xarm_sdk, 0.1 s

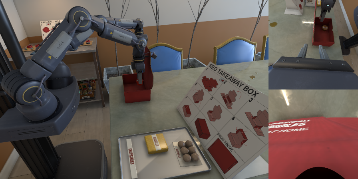R 548 55 123, 0 1 -100, -2 -100 0, 42. L 610 323 211, -3 -72 -69, -100 2 2, 40. Base. Camera 421 -770 571, 9 85 -52, 99 -14 -5
right.set_servo_cartesian([548.2, 55.2, 122.8, -179.7, 0.1, -1.2])
right.set_gripper_position(323)
left.set_servo_cartesian([609.6, 323.2, 211.4, 178.7, -46.3, -90.4])
left.set_gripper_position(312)
base.move(0.0, 0.0, 0.0)

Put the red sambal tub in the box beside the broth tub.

right.set_servo_cartesian([548.4, 54.9, 123.0, -179.7, 0.1, -1.2])
right.set_gripper_position(301)
left.set_servo_cartesian([609.6, 323.1, 211.6, 178.7, -46.2, -90.4])
